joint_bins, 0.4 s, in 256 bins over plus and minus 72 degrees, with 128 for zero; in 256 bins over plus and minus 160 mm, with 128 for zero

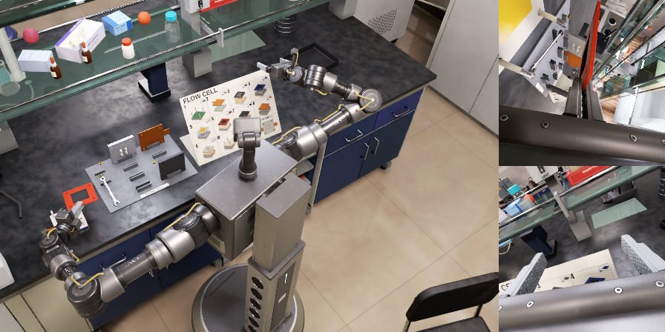R joints 61 113 -20 139 -61 -16 -28, 404 -540 368, 93 -22 -29, -28 -94 -18, 110. L joints 62 84 -78 98 -1 45 -6, 534 411 140, 50 -85 -14, 21 -4 98, 4. Torso joints 650. Base. Camera -672 852 1710, 42 -50 -76, -74 -67 3

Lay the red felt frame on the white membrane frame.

128 128 128 128 128 128 128 255 108 124 127 107 170 142 132 0 128 128 128 128
